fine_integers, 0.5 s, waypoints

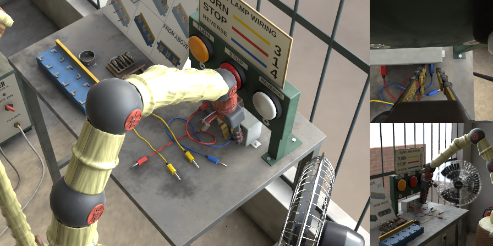R 616 186 910, 24 4 -97, 16 -99 0, 29. Camera -30 -650 2345, 30 52 -80, 86 -51 0
61643,18623,91032,-30900,-2507,-3756,2887

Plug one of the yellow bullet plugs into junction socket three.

58260,18719,95005,-30464,1763,-5767,2888
